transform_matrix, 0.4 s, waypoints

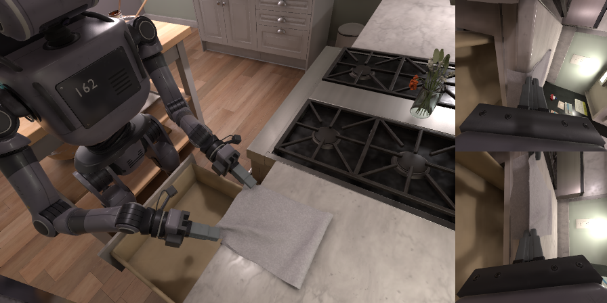R 590 -133 927, 82 44 -37, 33 17 93, 2. L 595 43 932, 92 -17 -36, 35 -5 93, 2. Camera 833 -293 1537, -45 50 -74, 83 55 -13
right matrix: -0.470 0.327 0.820 0.590 0.883 0.170 0.438 -0.133 0.004 0.930 -0.368 0.927; gripper: 0.002
left matrix: 0.174 0.355 0.919 0.595 0.985 -0.046 -0.169 0.043 -0.018 0.934 -0.357 0.932; gripper: 0.002

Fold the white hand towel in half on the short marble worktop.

right matrix: -0.471 0.323 0.821 0.589 0.882 0.166 0.441 -0.133 0.006 0.932 -0.363 0.930; gripper: 0.000
left matrix: 0.181 0.353 0.918 0.593 0.983 -0.053 -0.174 0.043 -0.012 0.934 -0.357 0.935; gripper: 0.000
